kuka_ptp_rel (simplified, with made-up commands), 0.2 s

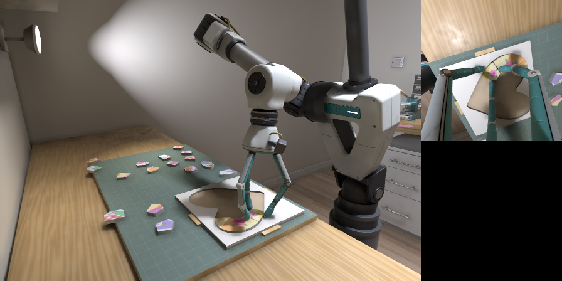R joints 144 18 -110 130 107 -61 144, 482 67 839, 13 7 -99, 76 -64 6, 42, tips 0 -28 199, 24 14 199, -24 14 200. Torso joints 158. Base. Camera 794 505 1169, -40 -87 -28, -90 43 -3

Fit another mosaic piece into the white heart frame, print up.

PTP_REL {A1 -1.72, A2 3.38, A3 0.60, A4 -0.22, A5 1.24, A6 1.42, A7 -2.90}
GRIP(42.6)
